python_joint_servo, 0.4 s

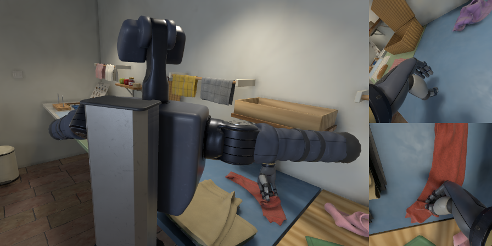R joints 84 68 -107 103 86 -84 23, 364 -384 30, -77 -21 -61, 60 10 -79, 0, tips 15 39 125, 21 53 126, 4 52 125, -12 47 122, -28 49 109. L joints 50 61 -59 124 36 -78 65, 509 253 98, 4 1 -100, -99 -11 -5, 38, tips 15 -20 124, 21 -73 125, 4 -73 125, -13 -74 121, -28 -76 109. Torso joints 668. Base. Camera -454 -217 556, 93 24 -27, 27 -96 5
right.servo_j([1.464, 1.184, -1.864, 1.793, 1.500, -1.468, 0.402])
right.gripper.move(0.000)
right.move_thumb(0.015, 0.039, 0.125)
right.move_index(0.021, 0.053, 0.126)
right.move_middle(0.004, 0.052, 0.125)
right.move_ring(-0.012, 0.047, 0.122)
right.move_little(-0.028, 0.049, 0.109)
left.servo_j([0.865, 1.060, -1.026, 2.166, 0.629, -1.367, 1.137])
left.gripper.move(0.038)
left.move_thumb(0.015, -0.020, 0.124)
left.move_index(0.021, -0.073, 0.125)
left.move_middle(0.004, -0.073, 0.125)
left.move_ring(-0.013, -0.074, 0.121)
left.move_little(-0.028, -0.076, 0.109)
torso.move(0.668)
base.move(0.000, 0.000, 0.000)

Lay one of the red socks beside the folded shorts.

right.servo_j([1.474, 1.194, -1.855, 1.809, 1.491, -1.466, 0.410])
right.move_thumb(0.017, 0.053, 0.118)
right.move_index(0.020, 0.048, 0.123)
right.move_middle(0.004, 0.055, 0.123)
right.move_ring(-0.013, 0.057, 0.123)
right.move_little(-0.029, 0.058, 0.110)
left.gripper.move(0.039)
left.move_index(0.021, -0.074, 0.125)
